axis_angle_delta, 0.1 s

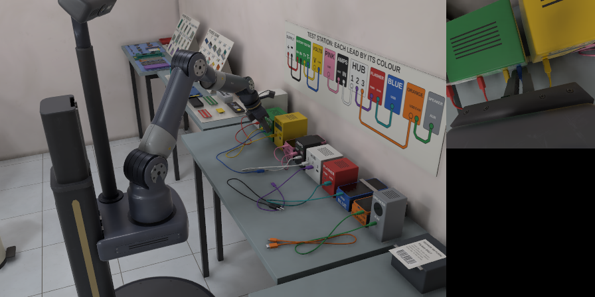R 609 290 859, 44 1 -90, 2 -100 0, 10. Base. Camera -89 -1303 1638, 27 85 -45, 95 -32 -4

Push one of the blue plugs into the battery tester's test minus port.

position: -0.1 0.0 0.0; rotation: -0.76 0.55 0.36 0.1; gripper: 2.0
base: 0.0 0.0 0.0
